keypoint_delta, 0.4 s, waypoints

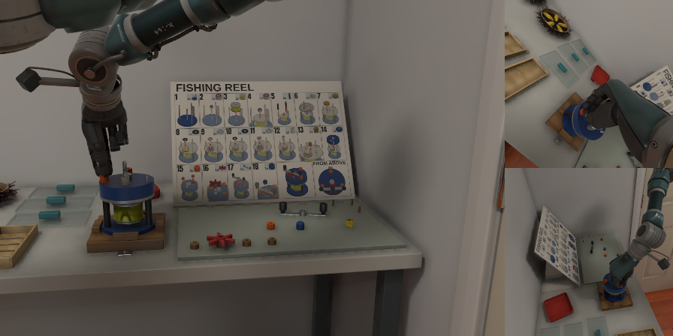R -265 223 826, 10 100 -1, -37 5 93, 0, tips 13 42 123, 21 58 126, 4 57 126, -10 40 67, -21 39 60. Base. Camera 361, 0 26 97, 100 -1 0

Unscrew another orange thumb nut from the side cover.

R502491503488501491510500506t500493502i499498500m500500500r500500499l500500500 B500500500
